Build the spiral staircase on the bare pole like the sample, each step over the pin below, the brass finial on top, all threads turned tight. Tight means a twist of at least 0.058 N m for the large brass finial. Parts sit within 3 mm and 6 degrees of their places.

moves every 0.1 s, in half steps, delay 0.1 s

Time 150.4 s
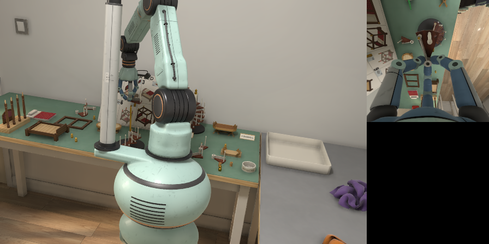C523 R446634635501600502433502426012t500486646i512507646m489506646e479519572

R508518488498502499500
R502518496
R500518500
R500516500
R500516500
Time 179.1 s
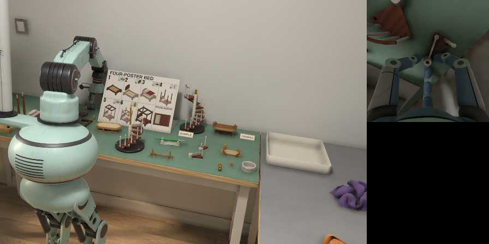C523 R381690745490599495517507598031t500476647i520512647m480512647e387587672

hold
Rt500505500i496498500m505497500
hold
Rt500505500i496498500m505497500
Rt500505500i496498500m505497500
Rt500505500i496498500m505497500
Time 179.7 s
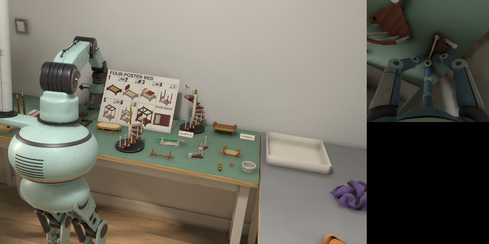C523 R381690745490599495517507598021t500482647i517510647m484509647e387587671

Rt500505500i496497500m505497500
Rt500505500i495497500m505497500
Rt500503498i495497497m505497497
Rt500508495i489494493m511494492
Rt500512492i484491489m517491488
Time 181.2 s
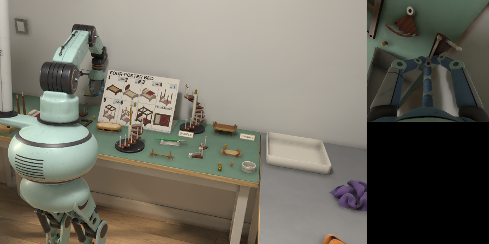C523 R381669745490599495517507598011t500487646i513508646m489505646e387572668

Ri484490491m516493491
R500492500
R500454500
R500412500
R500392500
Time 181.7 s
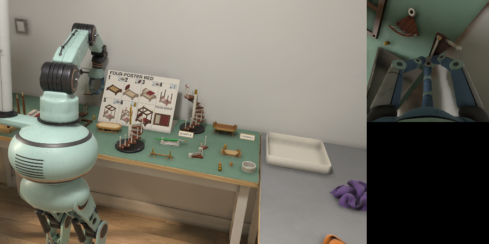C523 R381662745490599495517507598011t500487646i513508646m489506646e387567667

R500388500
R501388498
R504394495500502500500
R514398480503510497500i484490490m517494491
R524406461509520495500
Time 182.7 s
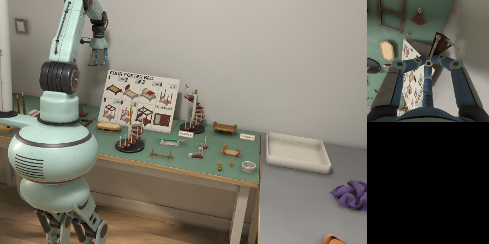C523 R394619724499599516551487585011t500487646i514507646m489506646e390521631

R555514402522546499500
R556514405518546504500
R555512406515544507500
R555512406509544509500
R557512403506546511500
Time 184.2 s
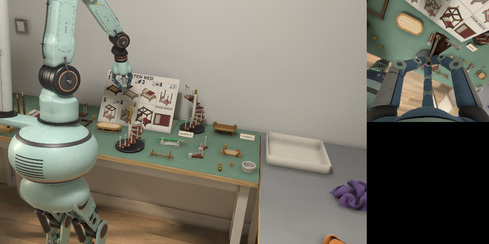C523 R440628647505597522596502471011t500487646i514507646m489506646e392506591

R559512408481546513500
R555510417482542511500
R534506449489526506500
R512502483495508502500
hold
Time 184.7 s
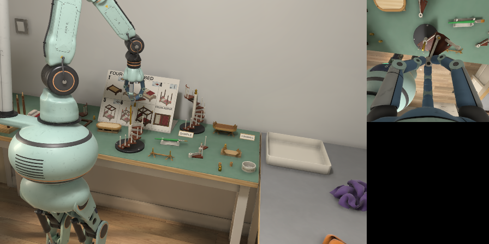C523 R452630627500599510580506440011t500487646i514507646m489506646e397506593

hold
R502500501498500499500
hold
R495504506498502499500
R487512518498508499500
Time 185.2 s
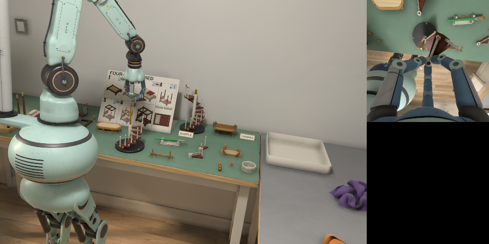C523 R452630627501600509580505440011t500487646i514507646m489506646e397507593

R485518524499510497500
R483520523499510497500t501511495i483491490m516494492
R487518518500508500500
R494518508500504500500
R499518502
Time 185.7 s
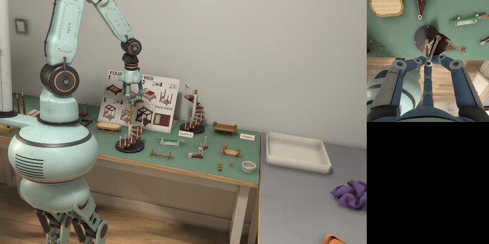C523 R449635632502600507575503434011t500487646i513508646m489506647e399507597

R500516500
R500514500
R498518499
R498526499
R498530499
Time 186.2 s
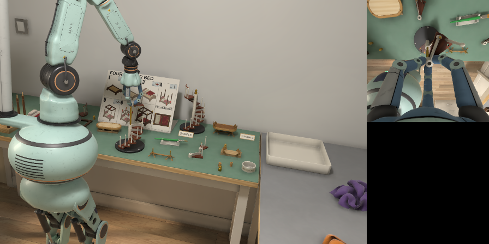C523 R449638632503600507575503434011t500488645i516509647m491506646e402508598

R497534501t501509496i480490489m513494493
R499542502497500501500t500510494i480489489m513491491
R503544503493500501500
R500538504490500502500t500508496i484489491m511492493
R498538504490500502500t500509496i488493494
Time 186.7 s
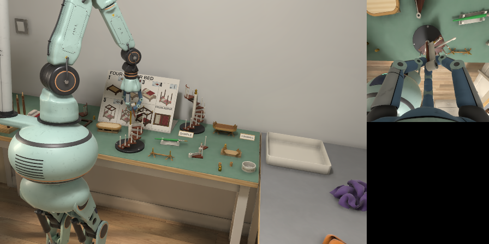C523 R449646632502600504575501434005t500490644i511507644m494506643e409511604

R497540501491500500500m509488493
R496544500493500501500i490496496m506486494
R496546498t500509495m504485494
R495536498i490497495m501484495
R493520497t500509495i490497495m498484497
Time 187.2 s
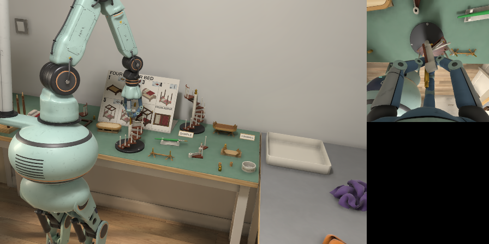C523 R449656633501600498575498433002t500491644i510505644m501507641e416516612

hold
hold
R495504496t500507497i489494493m503491497
R497498497
R498494499
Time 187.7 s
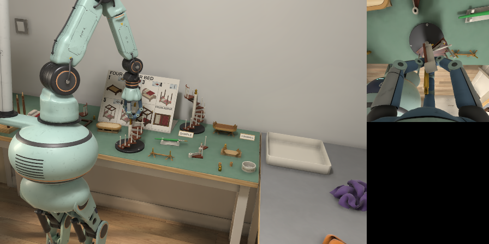C523 R449656633501600499575498434002t500491644i509505644m501507641e416516612

R498488499
R501480498t500509495i488494493m504490495
R503474499
R502470501i487494493
R502468501m505491496
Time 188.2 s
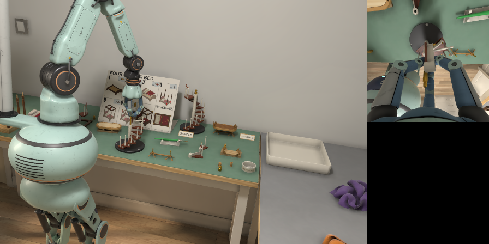C523 R450652633501600498575498434001t500490644i509504644m500506641e413514609

R502468501m505492496
R502468501t500507496i492495495m503493497
R504468502t500508496m503494497
R504470502i491494495
R504470502
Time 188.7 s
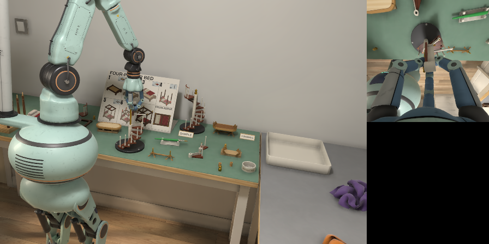C523 R451644634501600498575498433000t500490644i509504644m500504642e408511604

R504472502t500510495i489493493m506494495
R502484501t500508496i492494495m503495497
Rt500506497i494496497m501497499
hold
hold
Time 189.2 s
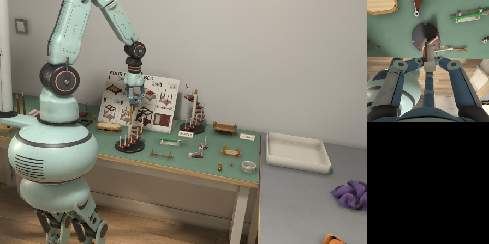C523 R451639634501600498575498434000t500490645i509504645m500505642e405510602

R500480500i494495496m502497498
R500460500
R500452500
R497450501500498500500
R483440514501488503500
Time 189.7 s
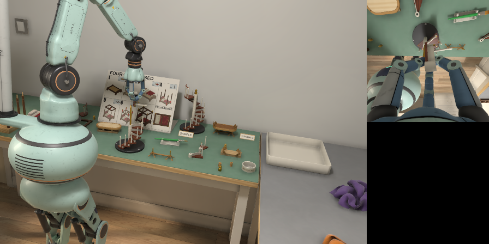C523 R451631634501600498575498434000t500490645i509504645m499505642e399508597

R464434530503476508500i495494496
R444466547504462511500t500507496i494493495m503497498
R429508560505452513500t500509495i493493494m504497497
R421532568509448515500t500510495i491492494m506496496
R421538568510448516500t500510494i490492493
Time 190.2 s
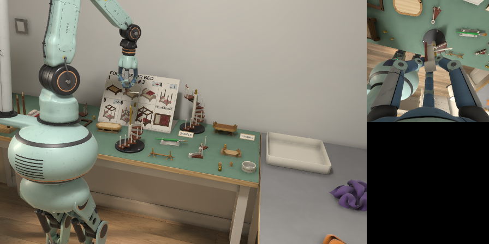C523 R437623646493600501592506461000t500491645i509504644m500505642e395507596

R421540563511448514500
R420540565513446515500i490491493
R423538564516448514500
R423540564517450512500
R420540565518450513500
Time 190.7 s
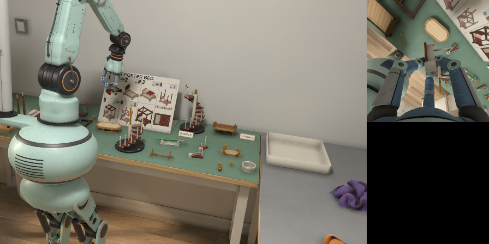C523 R416633664480598505598519510000t500491644i510504644m501505642e398511609

R420540565518450513500
R422540566521448512500
R422540566523450513500
R422540566524452511500
R423540564525452509500
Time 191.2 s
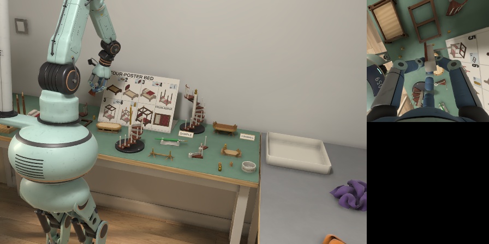C523 R394644682467594509579522557000t500491644i510504644m501505642e398518625

R422540566526452510500
R422540566526452510500
R422540566529454509500
R420540565532454508500
R420540565532454508500
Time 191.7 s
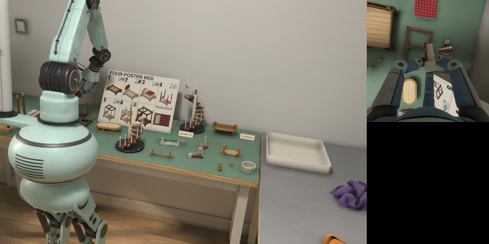C523 R372654700455588514544509589000t500491644i510504644m501505642e393530642

R425540565532456508500
R425542565532456506500
R425542565534458507500
R422540566537458506500
R422540566537460506500
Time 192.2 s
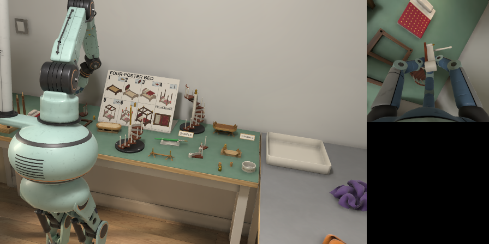C523 R350664718444581517503481598000t500491644i510504644m501505642e386546656

R422542566537460506500
R422544566540460505500t500510494i491490493m505497497
R423542564540462505500
R429540560538466504500
R457544538523480502500
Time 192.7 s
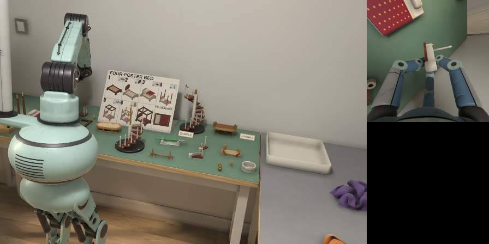C523 R329674736433572520470449581000t500491644i510503644m501505642e377566666

R485546513
R502546501
R504542500502502501500
R502532501
R500522500
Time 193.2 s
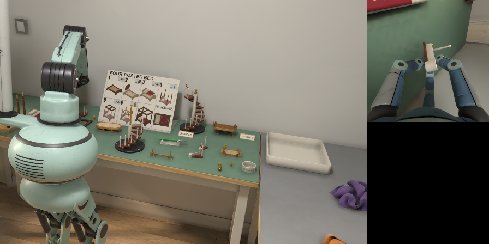C523 R325685739432570521465443575000t500491644i510503644m501505642e376577669

R500514500
R501514498
hold
R500502500
hold
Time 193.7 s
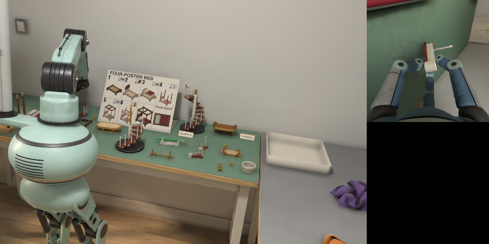C523 R325688739432570522466443575000t500491644i510503645m501505642e376579670

hold
Rt500505498i495495497m502499499
Rt500499500i499500500m501500500
Rt500498500i502501500m498501500
Rt500496500i504502500m496502500
Rt500489500i510506500m485507502
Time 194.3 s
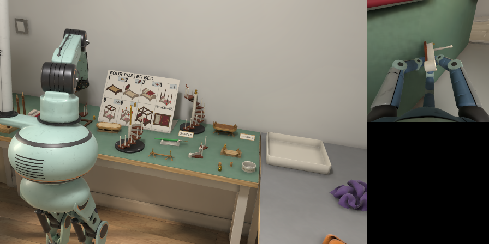C523 R325689739432570522466443575004t500489644i512504645m501506642e376579670

Rt500479501i517512501m477510504
Rt500484502i513509502m478508504
Ri507506501
Rt500497501m492502501
Rt500497501m496501501
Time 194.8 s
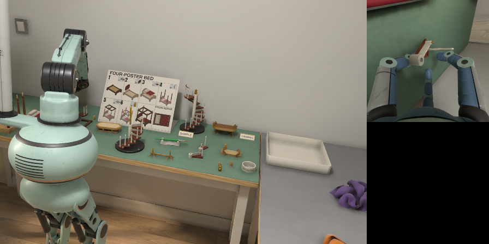C523 R325688739432570522466443575043t500471646i527515646m476515646e376579670

Rt500496501
hold
Rt500495501m499500500
hold
Rt500494501
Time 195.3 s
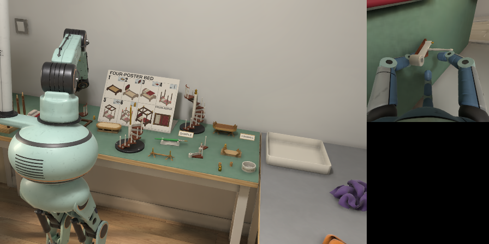C523 R325688739432570522466443575045t500471646i527515646m473516647e376579670

Rt500494502
R500500500t500494502
Rt500494502
R500500500t500494501
Rt500494501
R500498500
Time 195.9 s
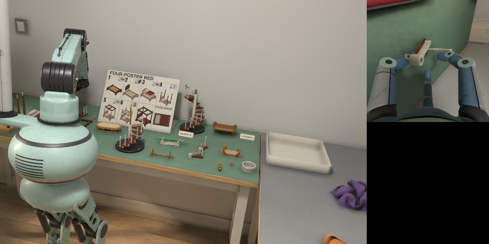C523 R325688739432570522466443575047t500468647i527515646m473516647e376578670

hold
Rt500496501
Rt500497501
Rt500498501
hold
hold
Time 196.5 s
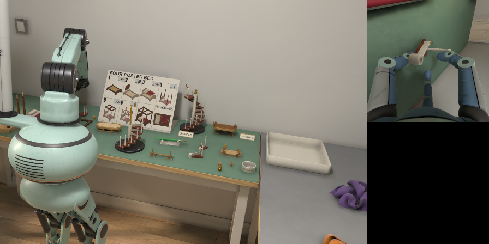C523 R325688739432570522466443575048t500467647i527515646m473516647e376578669

R509500495t500499500
R517500492
R524500491
R524500491
R521500492t500500501
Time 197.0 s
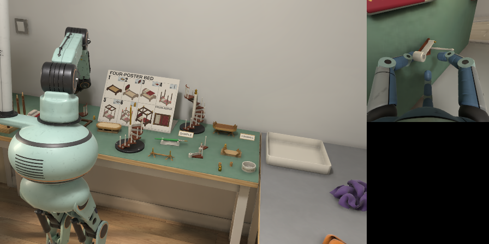C523 R330688737432570522466443575048t500467647i527515646m473516647e379576669

R521500492
R522498490
R522496490t500500499
R521490492t500501499
R520486494
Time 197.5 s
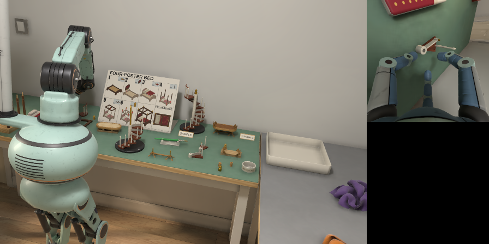C523 R336686735432570522466443575047t500467647i527515646m473516647e382573669

R511490496
hold
R500500500
hold
R500492500
R500456500
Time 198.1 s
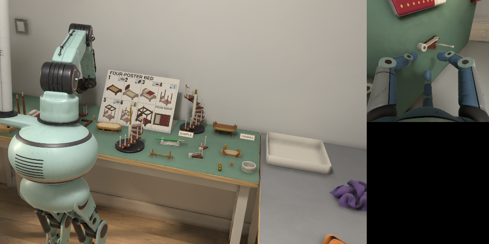C523 R337684734432570522466443575047t500468647i527515646m473516647e383571668

R500414500
R500394500
R500394500
R500398500
R498394499498500499500t500502500i499500500m501499500
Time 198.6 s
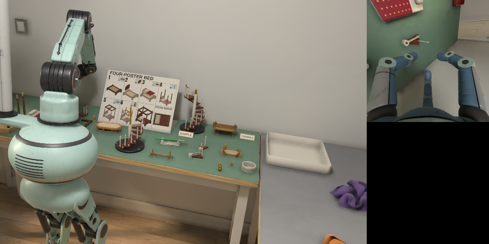C523 R337658734432570522466443575047t500468647i527515646m473516647e383552660

R496398498491508496500t500501500i500501500m501500500
R495402498479518493500t500501500i499500500
R491448496462536487500t500504499i495497499m505497499
R489498495449552481500t500503500i498498500m502499500
R486536496447562476500t500505499i496497499m505497499
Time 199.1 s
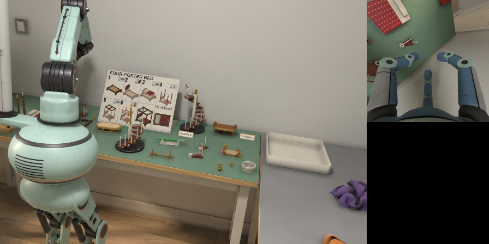C523 R336641733444581518484468593040t500472646i524514646m476514646e379540651

R487558494451568473500t500502500i499499500m501499500
R485568493455570473500t500503499i496498499m505497499
R487566494460572471500t500501501i499500501m501499501
R488568492464576468500t500503499i496498499m504498499
R487568494471576467500t500502501i499499501m500500501
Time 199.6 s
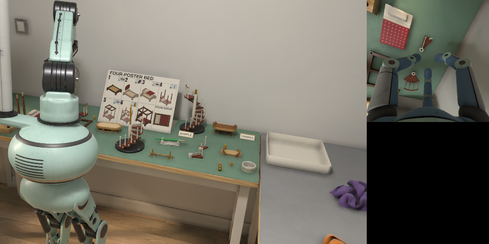C523 R333658731476597507544504590033t500475646i521512646m479512646e368550657

R485568493478578466500t500503499i496498499m504497499
R487564494484574467500t500499501i501501501m499500501
R494538495492546479500t500500501i501500501
R499514497497518492500t500499501
hold
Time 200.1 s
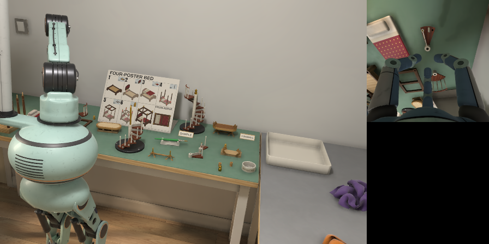C523 R331671730500600500583500556031t500476647i521512647m480511647e358563661

hold
R498524499
R496548498502500501500
R496558498
R498556499
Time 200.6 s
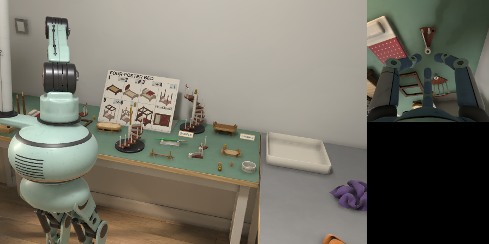C523 R331680729500600500583500556031t500476647i521511647m480511647e357568662

R500548500
R500542500
R500534500
R500526500
R500514500
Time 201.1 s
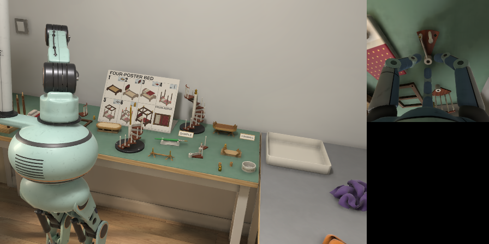C523 R331690729500600501583500556031t500476647i521511647m480511647e356575665

hold
hold
Rt500506500i495498500m505498500
hold
Rt500506500i495497500m505498500
Rt500506500i495497500m505497500
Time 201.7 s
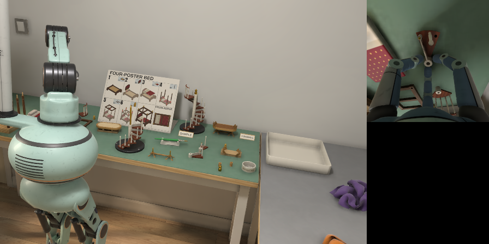C523 R331691729500600501583500556021t500482647i516510647m484510647e356575665

Rt500506500i495497500m505497500
Rt500506500i495497500m505497500
Rt500501499i499499499m503498499
Rt500506497i492495496m507496496
Rt500511494i486492491m512493492
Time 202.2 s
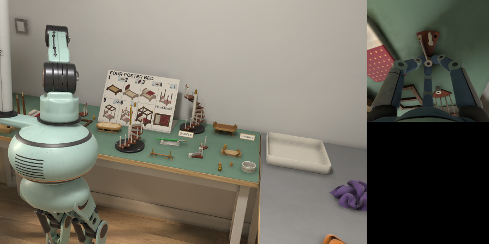C523 R331691729500600501583500556014t500486647i514508647m488507647e356575665

Rt500515493i482489489m516491490
R500498500
R500486500
R500470500t500513493
R500446500
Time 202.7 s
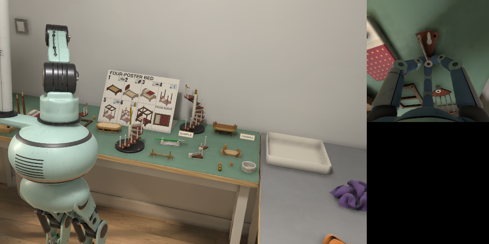C523 R331687729500600501583500556011t500487647i513508647m489507646e356573664

R501430498
R500420500
R500426500
R500454500
hold
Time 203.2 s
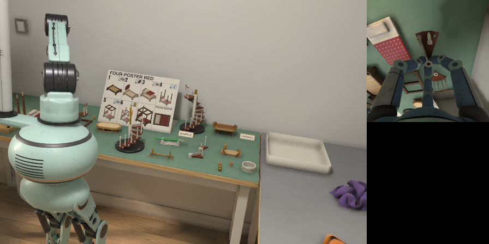C523 R331670729500600501583500556011t500488647i513508647m489507646e358561660

hold
hold
R535488472509518500500
R569474444517536501500
R585466429520544505500
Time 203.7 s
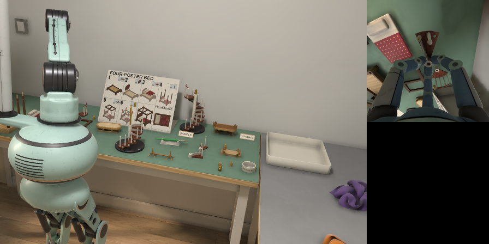C523 R338667724500600507589497545011t500488647i513508647m489507646e362550656

R583470428517544506500
R580472431513542506500
R579472432511542505500
R584472430510544507500m516493491
R582472430507542508500
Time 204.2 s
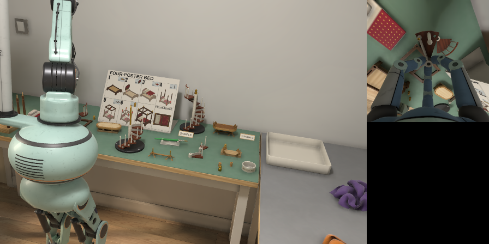C523 R360659705499598522600500505011t500488647i513508647m489507646e375529640

R581472431505542509500
R581470433505542509500
R581470433502542510500
R581472433500540509500
R580472435499540508500
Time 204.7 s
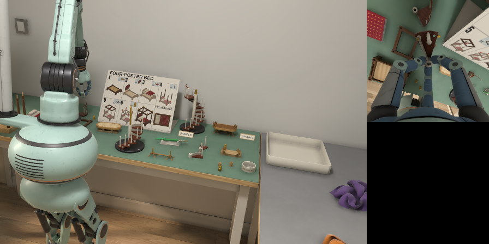C523 R382651686500596527594510466011t500488646i513508647m489507646e386516624

R582470436498542510500
R582470436495542511500
R582470434493542510500
R580472435492542507500
R582472434490542507500
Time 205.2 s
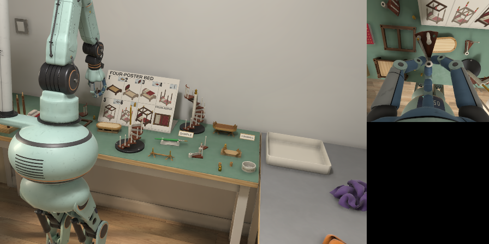C523 R404642668500597523572516432011t500488646i513508647m489507646e392509606

R582470436488542508500
R581470438484542506500
R583470437483542503500
R583472437481542503500
R584472435479542502500
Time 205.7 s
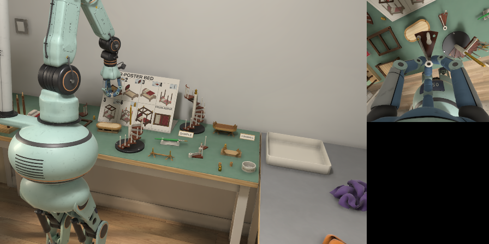C523 R426634649501599511538510408011t500488646i513508647m489507646e393507596

R577472441480540500500
R550482463487526499500
hold
R502498501496500498500
hold
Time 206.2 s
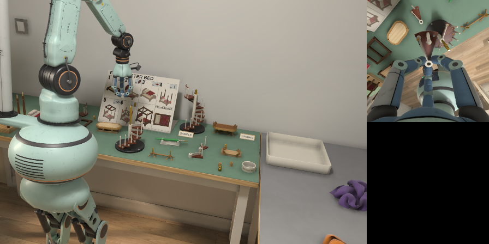C523 R437631641501600502519502402011t500488646i513508647m489507646e394506595

hold
R515506491498502499500
R528510482499502497500
R531510479499502497500
R530510478499504497500
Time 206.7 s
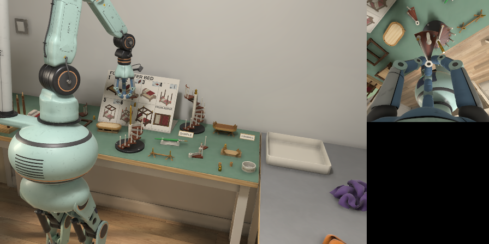C523 R441632637503600501518500402011t500488646i513508647m489507646e396507596

R531510479
R529510480499502497500t501512494i482489489
R523514484
R513516491498502499500
R506516496
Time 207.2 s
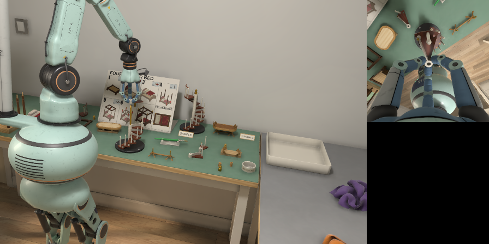C523 R448636633504600500516499401011t500488646i513508647m489507646e400508598

R501516498
R500516500
R499516502
R500520500
R500526500
